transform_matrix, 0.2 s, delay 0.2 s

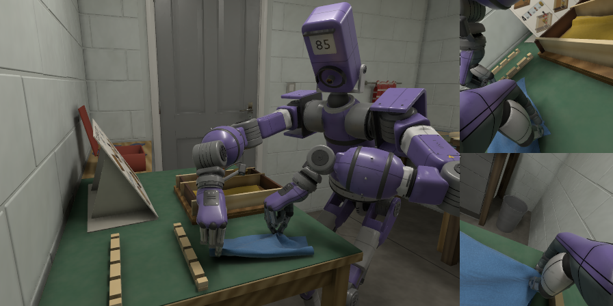R 684 86 30, 0 0 -100, 56 83 0, 0, tips 15 41 123, 17 54 124, 7 45 63, -10 43 56. L 488 88 16, 0 1 -100, -86 51 0, 0, tips 14 -40 123, 17 -55 124, 7 -45 63, -10 -43 56. Base. Camera 1016 556 395, -60 -77 -23, -79 61 1
right matrix: -0.830 0.558 0.002 0.684 0.558 0.830 0.001 0.086 -0.001 0.001 -1.000 0.030; gripper: 0.000; thumb: 0.015 0.041 0.123; index: 0.017 0.054 0.124; middle: 0.007 0.045 0.063; ring: -0.010 0.043 0.056
left matrix: -0.505 -0.863 -0.001 0.488 -0.863 0.505 0.005 0.088 -0.004 0.003 -1.000 0.016; gripper: 0.000; thumb: 0.014 -0.040 0.123; index: 0.017 -0.055 0.124; middle: 0.007 -0.045 0.063; ring: -0.010 -0.043 0.056
base: 0.000 0.000 0.000

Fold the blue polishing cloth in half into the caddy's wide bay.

right matrix: -0.829 0.559 0.002 0.684 0.559 0.829 0.001 0.086 -0.001 0.002 -1.000 0.030; thumb: 0.018 0.063 0.112; index: 0.021 0.032 0.113; ring: -0.010 0.042 0.056
left matrix: -0.505 -0.863 -0.002 0.488 -0.863 0.505 0.006 0.088 -0.004 0.005 -1.000 0.033; thumb: 0.018 -0.062 0.113; index: 0.021 -0.031 0.113; ring: -0.010 -0.042 0.056
